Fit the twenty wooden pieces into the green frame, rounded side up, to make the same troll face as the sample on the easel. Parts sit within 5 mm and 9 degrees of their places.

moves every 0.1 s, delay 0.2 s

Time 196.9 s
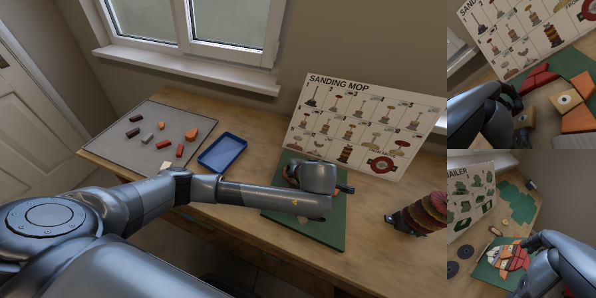C548 R676540277475597497585520451096t517487622i529606623m506607625r482607621e616509221 L563632331498600501480500402024t517482608i526426610m506456565r487458558e469600311 E522548

L466470507499519500500m500500505r500500504e458491516
L458478510500523500500m500501504r500499503
L452487513500525500500m500500503
L450492514499525500500r500500501
L449495515499525500500
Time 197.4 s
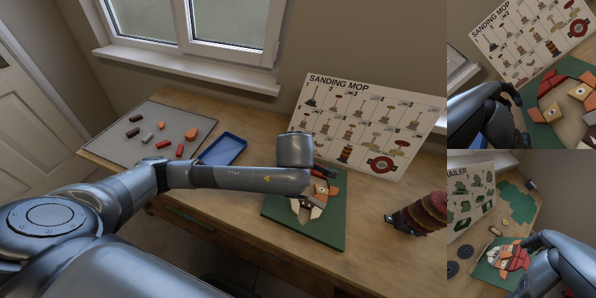C548 R676539277475597497585520451096t517487622i529606623m506607625r482607621e616509221 L547617335499600500450500413030t517485608i527422609m506456574r487460566e444596317 E522548

L447496516500525500500e433477488
L445497517500524500500
L444498518500522500500
L443499517499521500500
L442500516499519500500
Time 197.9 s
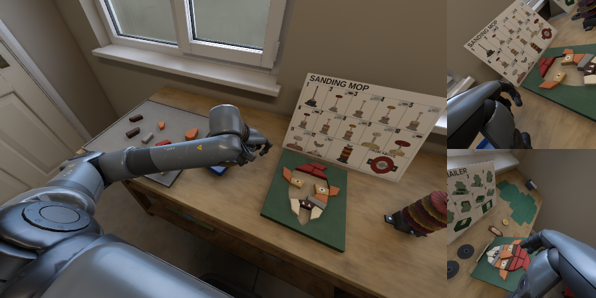C548 R676539277475597497585520451096t517487622i529606623m506607625r482607621e616509221 L518614344499600500417499445030t517485608i527422609m506456575r487460567e409584309 E522548

L441501515500517501500
L441502513500516501500
L440503510499515500500
L439505508499514500500e480479473
L437507504499513501500e484488473
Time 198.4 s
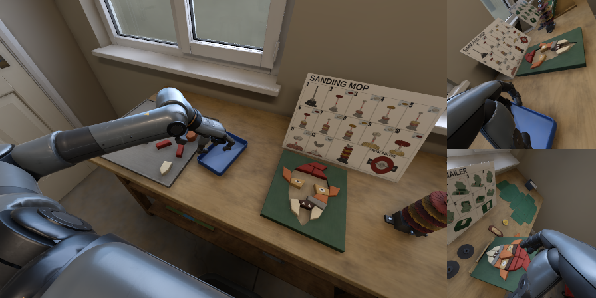C548 R676539277475597497585520451096t517487622i529606623m506607625r482607621e616509221 L486615352499600500403499476030t517485608i527422609m506456575r487460567e389564295 E522548

L437510499499512501500
L441516495499510501500
L447523493498509501500
L460529494498506501500
L475530495499503501500
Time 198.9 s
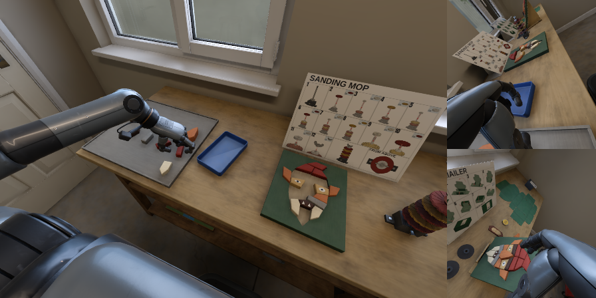C548 R676539277475597497585520451096t517487622i529606623m506607625r482607621e616509221 L454620352500600500400500499030t517485608i527422609m506456575r487460567e382563280 E522548

L487523497
L495512499e501500502
L499505500499500501500
hold
hold
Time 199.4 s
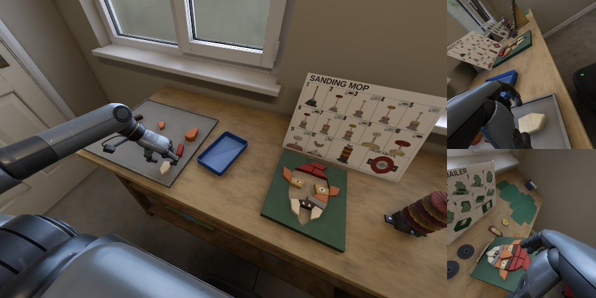C548 R676539277476597497585520451096t517487622i529606623m506607625r482607621e616509221 L445631350500600498400500504030t517485608i527422609m506456575r487460567e382566278 E522548

hold
L500506499500501500500t501495499i500505500
L501511499
L501512500
L500511501t500496500i500505500
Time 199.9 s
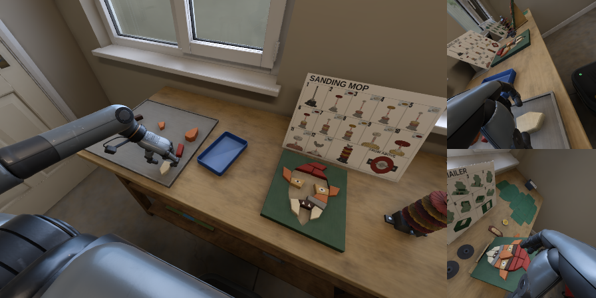C548 R676539277476597497585520451096t517487622i529606623m506607625r482607621e616509221 L445633350499600498400499505025t517482608i527425609m506456575r487460567e382567279 E522548

L499507501i500505500
L500502500
Lt500498500i500505500
Lt500498500i500505500
Lt500497500i500505500
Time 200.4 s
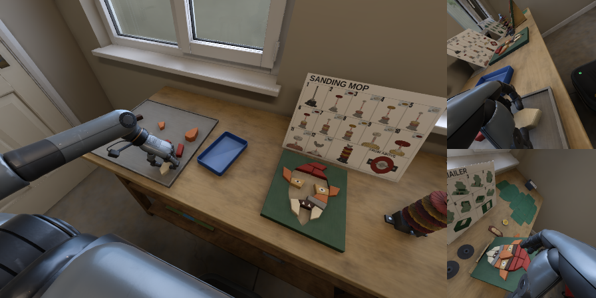C548 R676539277476597497585520451096t517487622i529606623m506607625r482607621e616509221 L445637350499600498400499505018t517478608i526432609m506456575r487460567e382568279 E522548

Lt500500499i500501500
Lt500498499i500502499m500500498r500500498
Li500502498m500500497r500500497
Lt501496499i500504498
Lt500496499i499505498m500500497r500500497
Lt500496499i499506498m500500497r500500497
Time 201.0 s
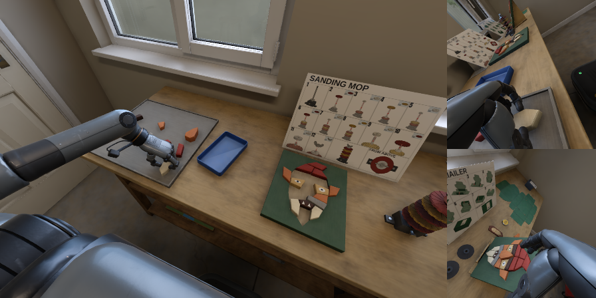C548 R676539277476597497585520451096t517487622i529606623m506607625r482607621e616509221 L445636350499600498400499505016t517477607i526433609m506456572r487460564e382568279 E522548

Lt500495499m500500497
Lm500500497r500500497
L500501500
Lm500500497r500500497
hold
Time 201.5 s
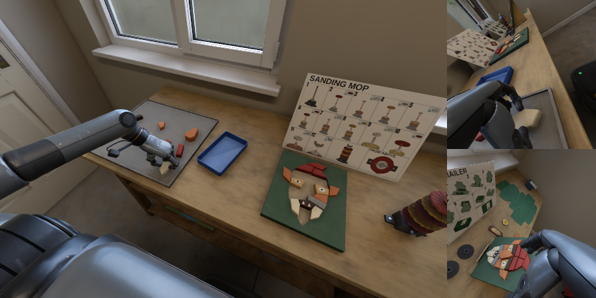C548 R676539277476597497585520451096t517487622i529606623m506607625r482607621e616509221 L445636350499600498400499505016t517476608i526433609m506456568r487460560e382568279 E522548

Lm500500497r500499498
hold
L500499500
L500494500m500499498r500499499
L502482500
L506471498500501500500
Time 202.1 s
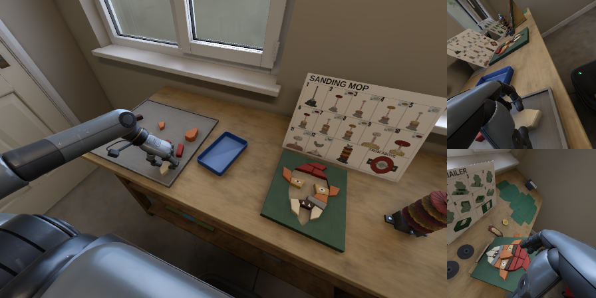C548 R676539277476597497585520451096t517487622i529606623m506607625r482607621e616509221 L445635350499600498400499505016t517476608i526433609m506455564r487458557e382568279 E522548

L517464493500504500500
L530462489500506500500e500486508
L544469486500507500500e503485516
L554479483500508500500
L559486482500507500500
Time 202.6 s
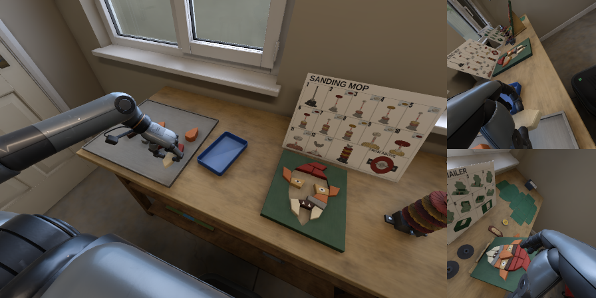C548 R676539277476597497585520451096t517487622i529606623m506607625r482607621e616509221 L458618346499600499401499512016t517476608i526433609m506455563r487458557e382561282 E522548

L562491483500506499500
L563494483500505499500
L563496482500503499500
L563498481501502499500
L564499481
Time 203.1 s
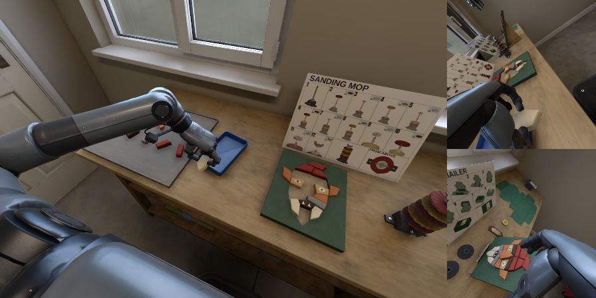C548 R676539277476597497585520451096t517487622i529606623m506607625r482607621e616509220 L491613336498600499403498523016t517476608i526433609m506455563r487458557e393566300 E522548

L564499479500501499500
L563500478
L562502477
L562503474
L561505472
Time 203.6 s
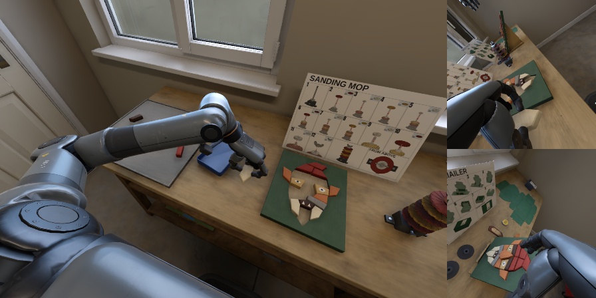C548 R676539277476597497585520451096t517487622i529606623m506607625r482607621e616509220 L524613325497600499403497525016t517476608i526433609m506455563r487458557e417580317 E522548

L559507470
L555513469500501498500
L550520470500502498500
L539527475
L527530482
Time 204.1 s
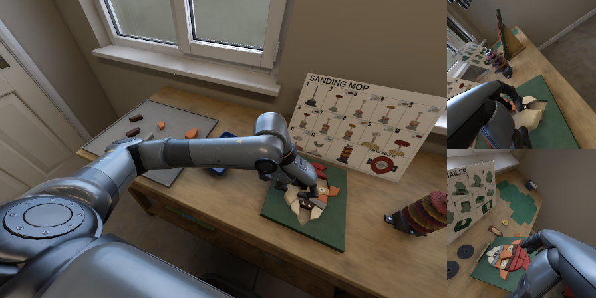C548 R676540277476597497585520451096t517487622i529606623m506607625r482607621e616509221 L554619309498600499403498526016t517476608i526433609m506455563r487458557e445588322 E522548

L514523490
L506513496500501499500
hold
L500502499
hold
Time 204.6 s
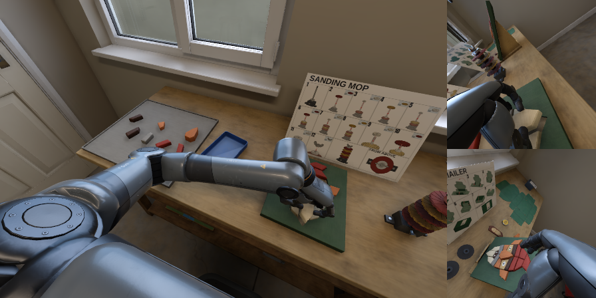C548 R676539277476597497585520451096t517487622i529606623m506607625r482607621e616509221 L562629304498600500404498527016t517476608i526433609m506455563r487458557e452592320 E522548

L500500500
hold
L501502501t502495498r500499500
L501504500
L500505500
L500505500
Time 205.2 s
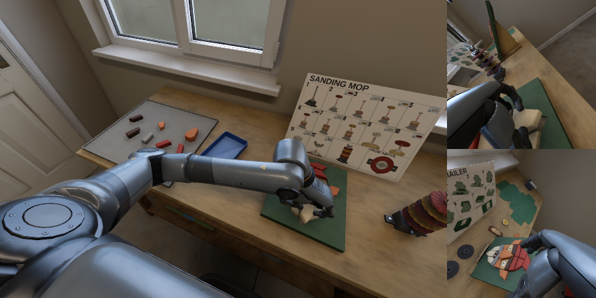C548 R676539277476597497585520451096t517487622i529606623m506607625r482607621e616509221 L562630304499600500404499527016t518476608i526433609m506455563r486457557e452593320 E522548

L500506500501501501500
L500505501
L500505502500501500500
L500505501
L499506501
